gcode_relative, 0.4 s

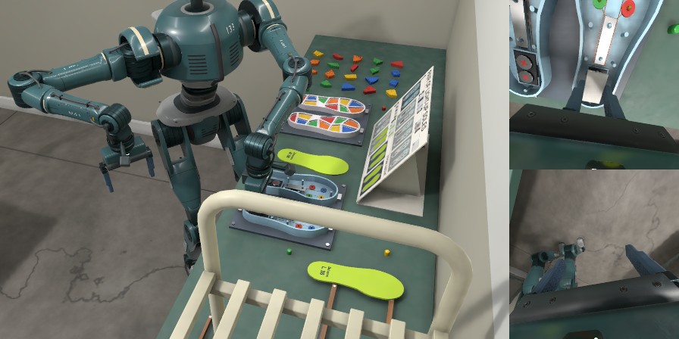R 307 -383 972, -1 0 -100, -2 -100 0, 110. L 517 -90 892, 0 0 -100, 64 -77 0, 33. Base. Camera 1347 -596 1850, -65 39 -65, 53 85 -2

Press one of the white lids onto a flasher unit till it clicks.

T2 G91 G1 X-0.3 Y-0.1 Z-22.1 A0.0 B0.0 C0.0 S0.0
